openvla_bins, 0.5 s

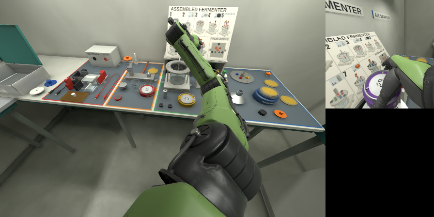R 145 -364 668, -3 -7 100, 97 -23 1, 96, tips 8 -20 119, 21 116 118, 4 103 123, -14 99 121. Base. Camera 517, 0 -66 -76

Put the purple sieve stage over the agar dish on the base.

128 128 128 128 128 128 255 128 128 128 128 128 128 128 128 128 128 128 128 17 140 84
